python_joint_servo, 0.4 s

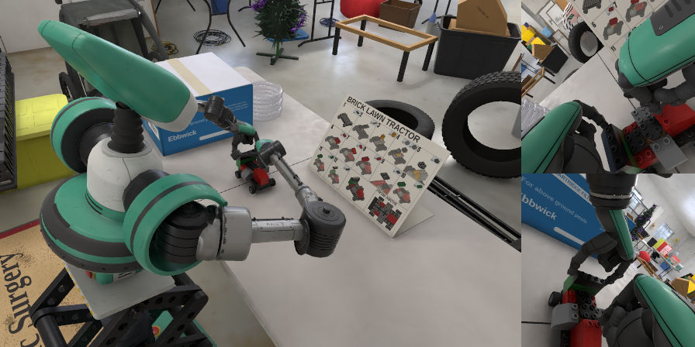R joints 87 29 -87 100 51 -36 29, 560 102 831, 18 24 -95, 55 78 30, 0, tips 21 44 80, 18 46 124, 7 44 74, -10 40 66, -22 39 60. L joints 88 63 -83 116 52 -62 53, 564 191 828, 0 0 -100, -99 15 0, 43, tips 15 -7 124, 15 -86 125, 6 -45 62, -10 -43 56, -22 -42 51. Torso joints 172. Base. Camera -144 -707 1629, 52 60 -62, 76 -65 1
right.servo_j([1.523, 0.504, -1.527, 1.749, 0.892, -0.634, 0.513])
right.gripper.move(0.000)
right.move_thumb(0.021, 0.044, 0.080)
right.move_index(0.018, 0.046, 0.124)
right.move_middle(0.007, 0.044, 0.074)
right.move_ring(-0.010, 0.040, 0.066)
right.move_little(-0.022, 0.039, 0.060)
left.servo_j([1.544, 1.091, -1.454, 2.025, 0.911, -1.083, 0.918])
left.gripper.move(0.043)
left.move_thumb(0.015, -0.007, 0.124)
left.move_index(0.015, -0.086, 0.125)
left.move_middle(0.006, -0.045, 0.062)
left.move_ring(-0.010, -0.043, 0.056)
left.move_little(-0.022, -0.042, 0.051)
torso.move(0.172)
base.move(0.000, 0.000, 0.000)

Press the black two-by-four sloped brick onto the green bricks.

right.servo_j([1.566, 0.517, -1.503, 1.784, 0.943, -0.678, 0.507])
right.move_index(0.017, 0.048, 0.124)
right.move_little(-0.022, 0.038, 0.060)
left.servo_j([1.564, 1.096, -1.434, 2.036, 0.944, -1.112, 0.905])
left.gripper.move(0.054)
left.move_thumb(0.015, 0.000, 0.124)
left.move_index(0.015, -0.093, 0.125)
left.move_middle(0.006, -0.043, 0.073)
left.move_ring(-0.010, -0.041, 0.062)
left.move_little(-0.022, -0.040, 0.055)
